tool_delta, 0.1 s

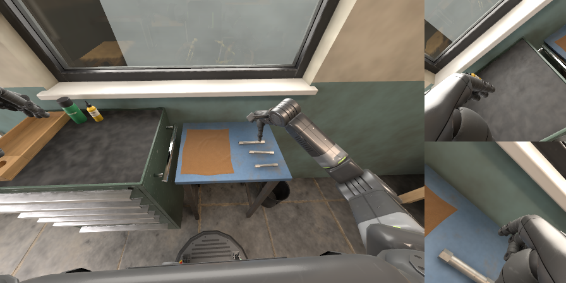R 209 473 487, 1 100 7, -12 -7 99, 72, tips 15 -12 123, 15 106 124, 6 44 75, -10 40 67, -21 39 60. L -412 215 218, 0 100 0, 5 0 -100, 96, tips 15 12 123, 21 -106 124, 4 -106 125, -13 -107 122, -28 -104 102. Base. Head -3 49. Camera 599, 0 76 66, 100 0 0

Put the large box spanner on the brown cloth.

R492487508508502505499t500500500i500500500m500500500r500500500l499500500 L500500500500500500500 B500500500
